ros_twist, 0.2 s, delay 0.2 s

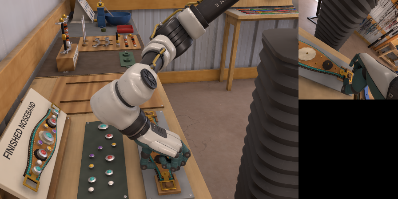R 309 -422 44, 0 3 -100, -24 97 3, 26, tips 16 18 107, 16 75 108, 6 43 74, -10 40 66, -22 39 59. Base. Camera 827 -362 498, -87 -16 -46, -18 98 0

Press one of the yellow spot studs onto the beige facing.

twist: {linear: {x: 0.000, y: 0.000, z: 0.000}, angular: {x: 0.00, y: 0.00, z: 0.00}}
gripper: {position: 0.026}
thumb: {thumb_x: 0.000, thumb_y: 0.000, thumb_z: 0.000}
index: {index_x: 0.000, index_y: 0.000, index_z: 0.000}
middle: {middle_x: 0.000, middle_y: 0.000, middle_z: 0.000}
ring: {ring_x: 0.000, ring_y: 0.000, ring_z: 0.000}
little: {little_x: 0.000, little_y: 0.000, little_z: 0.000}
cmd_vel: {linear: {x: 0.085, y: 0.076}, angular: {z: -0.49}}
